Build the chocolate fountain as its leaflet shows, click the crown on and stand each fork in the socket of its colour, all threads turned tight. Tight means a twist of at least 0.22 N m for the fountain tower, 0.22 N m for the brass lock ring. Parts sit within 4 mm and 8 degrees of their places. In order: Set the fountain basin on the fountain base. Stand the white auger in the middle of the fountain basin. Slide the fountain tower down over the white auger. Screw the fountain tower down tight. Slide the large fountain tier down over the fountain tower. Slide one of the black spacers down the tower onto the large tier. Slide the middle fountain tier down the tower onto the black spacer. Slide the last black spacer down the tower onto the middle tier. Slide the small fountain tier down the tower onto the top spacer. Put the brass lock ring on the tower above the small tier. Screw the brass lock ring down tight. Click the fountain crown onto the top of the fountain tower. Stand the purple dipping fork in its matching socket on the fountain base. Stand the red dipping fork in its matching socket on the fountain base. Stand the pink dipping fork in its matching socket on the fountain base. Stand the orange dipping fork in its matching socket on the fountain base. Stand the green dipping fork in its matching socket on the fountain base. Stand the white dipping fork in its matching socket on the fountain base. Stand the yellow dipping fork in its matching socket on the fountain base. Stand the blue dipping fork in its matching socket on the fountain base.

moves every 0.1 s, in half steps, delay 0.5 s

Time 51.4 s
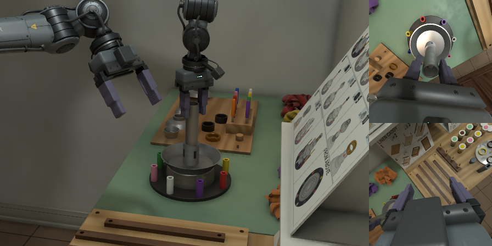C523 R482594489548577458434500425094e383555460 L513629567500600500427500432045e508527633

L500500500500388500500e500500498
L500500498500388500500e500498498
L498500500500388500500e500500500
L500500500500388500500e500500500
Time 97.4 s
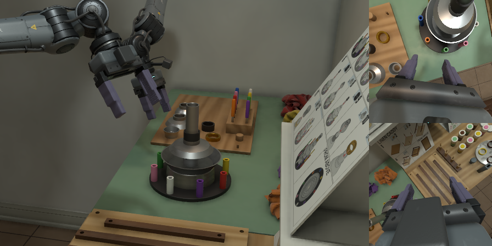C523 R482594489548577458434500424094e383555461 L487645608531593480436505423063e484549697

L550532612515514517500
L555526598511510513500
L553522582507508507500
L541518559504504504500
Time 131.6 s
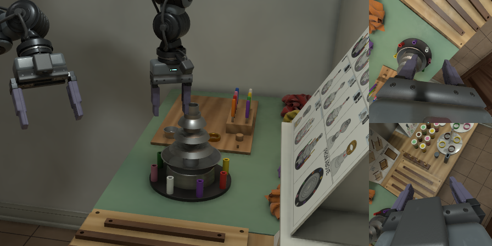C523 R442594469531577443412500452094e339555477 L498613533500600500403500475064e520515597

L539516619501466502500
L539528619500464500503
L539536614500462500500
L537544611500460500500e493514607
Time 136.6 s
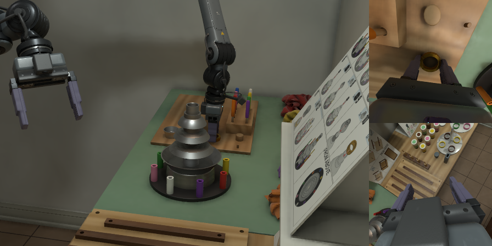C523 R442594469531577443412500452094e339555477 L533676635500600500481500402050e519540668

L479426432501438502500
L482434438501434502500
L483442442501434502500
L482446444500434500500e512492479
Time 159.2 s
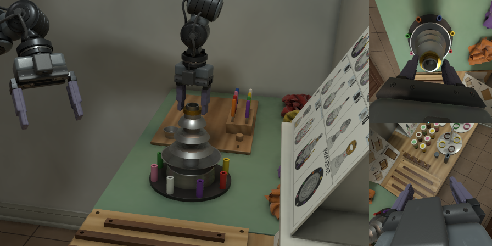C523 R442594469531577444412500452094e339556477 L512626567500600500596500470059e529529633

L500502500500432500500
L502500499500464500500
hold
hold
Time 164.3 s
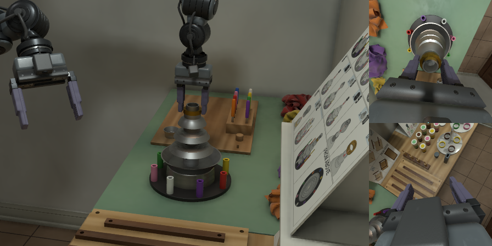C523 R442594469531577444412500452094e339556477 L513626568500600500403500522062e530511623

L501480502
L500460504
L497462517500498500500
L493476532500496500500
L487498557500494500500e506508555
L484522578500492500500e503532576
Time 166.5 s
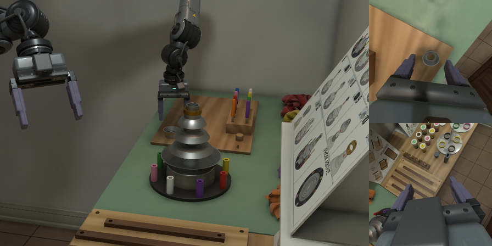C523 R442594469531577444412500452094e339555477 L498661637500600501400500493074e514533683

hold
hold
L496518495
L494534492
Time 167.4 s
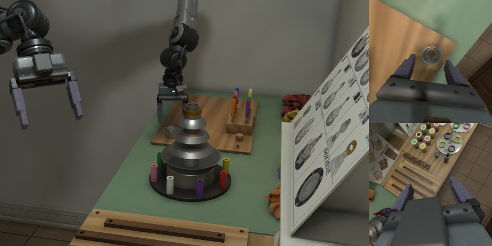C523 R442594469531577444412500452094e339555477 L497667639500600500400500493074e511537684

L500504500
hold
L500500500500500500460
L500500500500500500460
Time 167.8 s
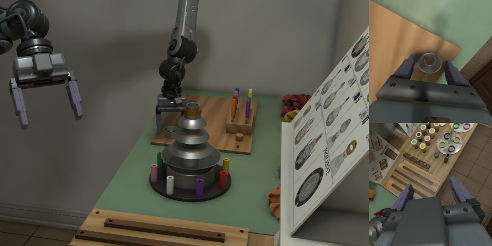C523 R442594469531577443412500452094e339555477 L497675639500600500400500493074e512542680

L500500500500500500460
hold
L500500500500500500460
L500500500500500500490
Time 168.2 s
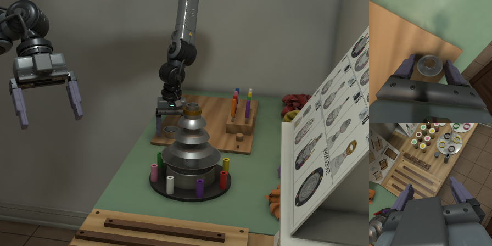C523 R442594469531577443412500452094e339555477 L497677639500600500400500492074e512543679

L500500500500500500490
L500500500500500500490
hold
hold
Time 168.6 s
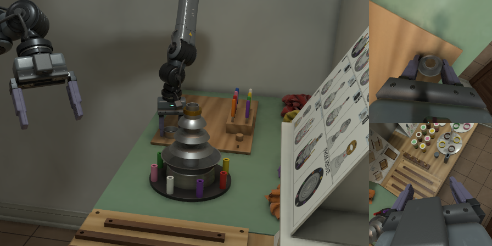C523 R442594469531577444412500452094e339555477 L497677639500600500400500492054e512543679

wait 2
L500482500
L501464497
L506448484
L508434465
L513420447
L515412433
L518410425503500501500
L519412418
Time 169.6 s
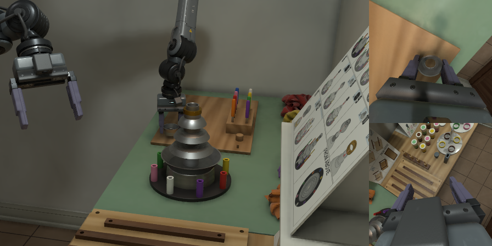C523 R442594469531577444412500452094e339555477 L497671638500600500400500492054e512539682

L519416414e539480442
L520418411e540480430
L523422407e538480422
L522428406e536480417
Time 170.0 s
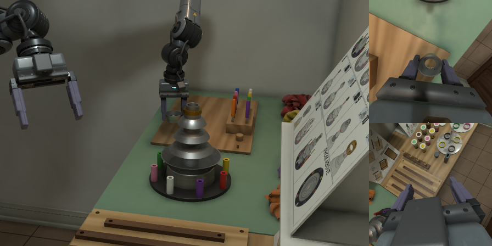C523 R442594469531577444412500452094e339555477 L499655627500600499400500492054e514534682

R500500500 L522432401e531478412
L521438399e528466400
L520448398e525454398
L523460403e516446399
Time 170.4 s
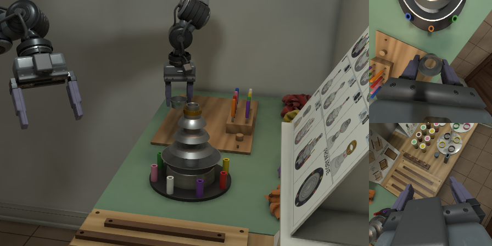C523 R442594469531577443412500452094e339555477 L504634606500600500400500492054e524528666

L518478421e507464421
L514494440
L507510468
L503516488
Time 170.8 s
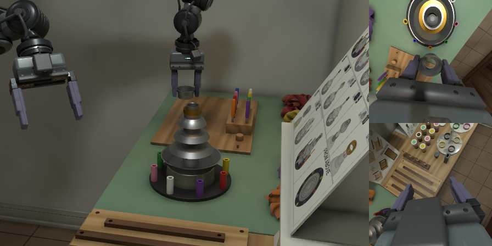C523 R442594469531577443412500452094e339555477 L509619584500600500400500492054e530521645

L501512497
hold
hold
hold
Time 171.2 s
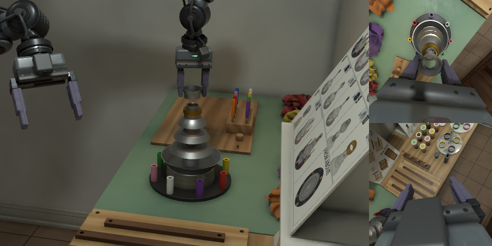C523 R442594469531577443412500452094e339555477 L512615569500600500400500492054e531516632

hold
L500502500
L500506500
L501510502
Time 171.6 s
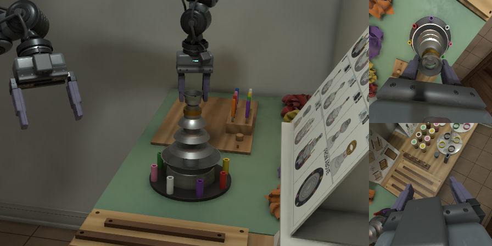C523 R442594469531577444412500452094e339555477 L513618567500600500400500492054e531518631

L501510502
L500510500
L500510500
L500510500
L500510500
L500510500
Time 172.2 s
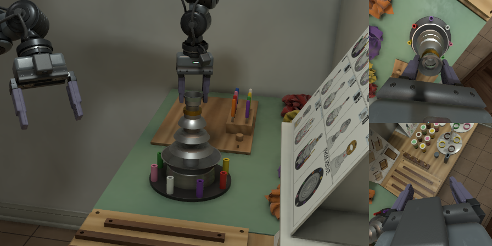C523 R442594469531577444412500452094e339555477 L513619567500600500400500492054e530519631

L500510500
L500514500
L502518499
L500498500
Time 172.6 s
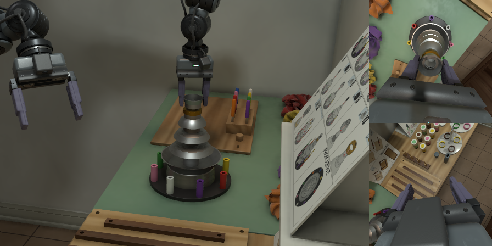C523 R442594469531577444412500452094e339555477 L513621567500600500400500492054e530520630

hold
hold
L502494499
hold
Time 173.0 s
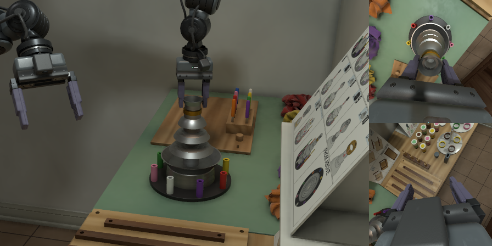C523 R442594469531577444412500452094e339555477 L513622567499600500400500493054e530520630

hold
L502492499
L502490499
L502488499
hold
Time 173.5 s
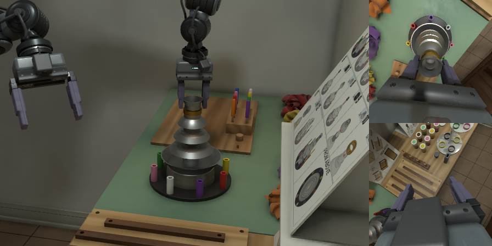C523 R442594469531577444412500452094e339555477 L513623567499600500400499493054e530521630

hold
hold
L502500499
hold
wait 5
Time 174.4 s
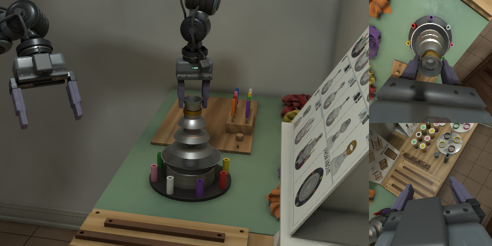C523 R442594469531577444412500452094e339555477 L513622567500600500400500492054e530521630

hold
L502500499500500500519
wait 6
L498500501
hold
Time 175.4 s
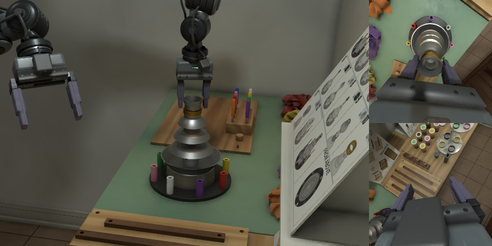C523 R442594469531577444412500452094e339555477 L513622567500600500400500492072e530521630

hold
L500496500
L500476500
L503458501
L506460508
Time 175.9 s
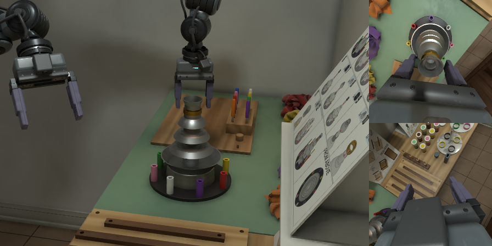C523 R442594469531577444412500452094e339555477 L513622567500600500400500492073e530521630

L511470519500498500500
L526484545500496500500
L542496571500496500500
L556508591500494500500
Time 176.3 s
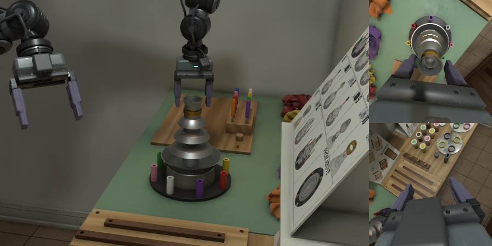C523 R442594469531577444412500452094e339555477 L513619567500600500400500493073e531518631

L561516601500490500487
L565520609500488500500e479496601
L567524608500490500467e475494592
L567526608499488498500e471500583
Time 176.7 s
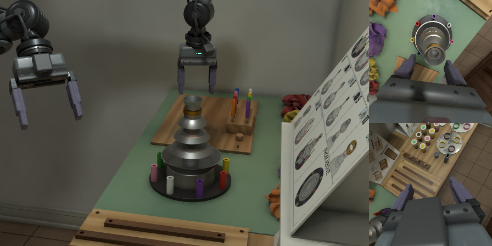C523 R442594469531577444412500452094e339555477 L517613575500600500400500491073e531515643

L565530609499488498460e468502577
L564532607500488500473
L566532606502488499500
L565536604501490497500
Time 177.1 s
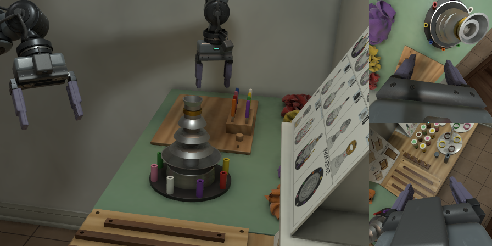C523 R442594469531577444412500452094e339555477 L531617597500600500401500483073e527514665

L561542601499490498500
L555544593500492500500
L548544577500494500500
L530542550
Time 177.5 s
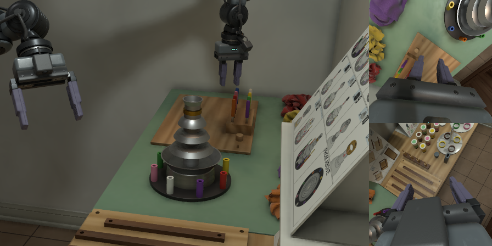C523 R442594469531577444412500452094e339556477 L546624622500600500403500474030e520515680

L515534526
L506518508
L504504503
hold
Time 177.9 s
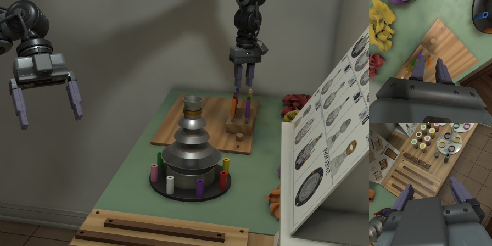C523 R442594469531577444412500452094e339556477 L558632641500600500405500468030e517517684

hold
hold
L503520501e506506488
L506540504e514512473
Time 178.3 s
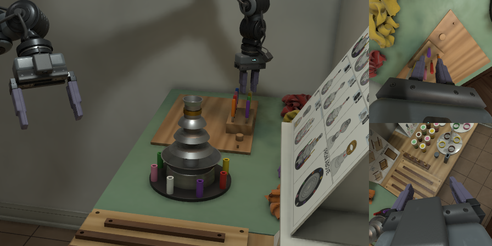C523 R442594469531577443412500452094e339555477 L562639649500600500406500467030e517520683

L504552503e511524473
L503556501
L500546500
L502530499
L501516502
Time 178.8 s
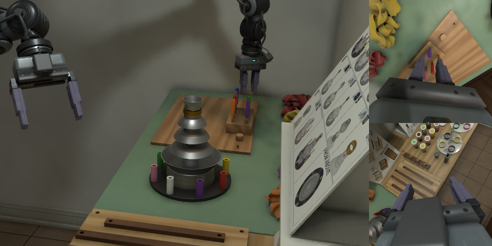C523 R442594469531577444412500452094e339555477 L563641649501600500406501467030e518521682

hold
L500500500
L502498499500500500470
hold
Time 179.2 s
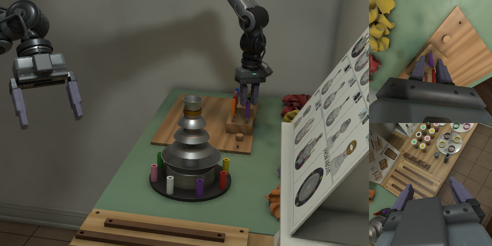C523 R442594469531577443412500452094e339555477 L563653649500600500406500467030e520528675

L500500500
hold
hold
hold
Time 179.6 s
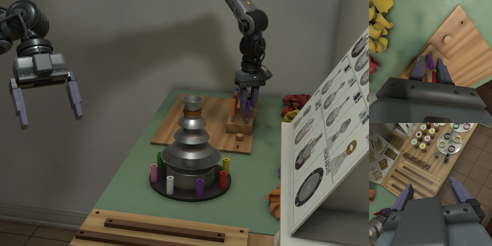C523 R442594469531577444412500452094e339555477 L563654650500600500406500467030e520528674

hold
hold
L500480500
L500458500
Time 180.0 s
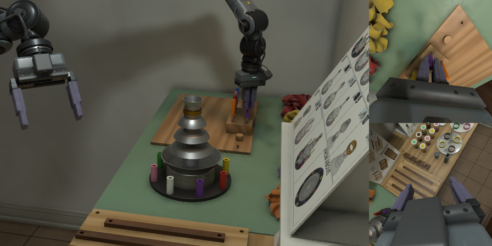C523 R442594469531577444412500452094e339555477 L563654650500600500406500467012e520528674

L501446502
L498442496
L496446482
L496454464
L491462434
L484468406
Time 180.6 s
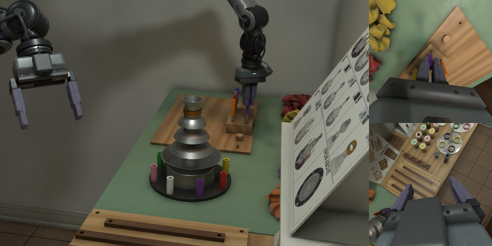C523 R442594469531577444412500452094e339555477 L563648650501600500406501467012e519523679

L480474388
L477480381e530498437
L474486380e530500428
L472490380e528506423
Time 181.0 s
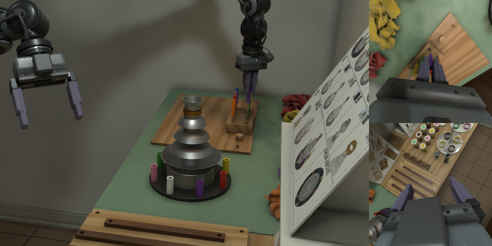C523 R442594469531577444412500452094e339555477 L563636644501600500406501467012e519519680

L468494380e523510418
L468496380
L464500382
L460502382
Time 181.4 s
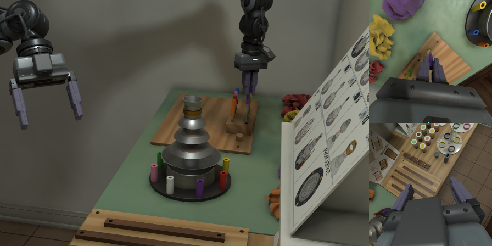C523 R442594469531577443412500452094e339555477 L558631618501600500406501467012e525519667

L456502384
L452504385
L446508391
L441510393
